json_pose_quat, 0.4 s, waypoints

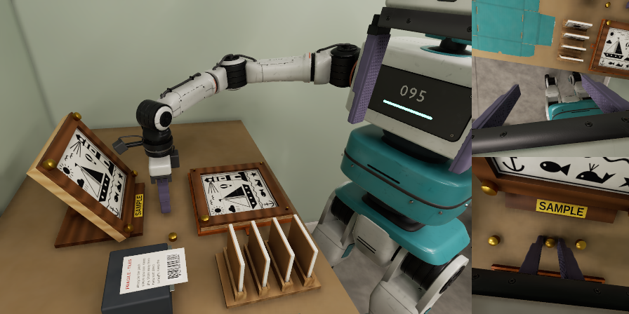R 557 -313 875, 0 0 -100, -29 -96 0, 30. L 358 105 1237, 0 0 -100, 0 -100 0, 128. Base. Camera 708 259 1391, -46 -71 -53, -85 52 5
{"right": {"position": [0.557, -0.313, 0.875], "rotation": [0.000, 0.989, -0.148, -0.002], "gripper": 0.030}, "left": {"position": [0.358, 0.105, 1.237], "rotation": [0.001, 1.000, 0.001, 0.000], "gripper": 0.128}, "base": [0.000, 0.000, 0.000]}

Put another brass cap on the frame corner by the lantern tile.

{"right": {"rotation": [0.002, 0.989, -0.150, 0.001], "gripper": 0.000}}
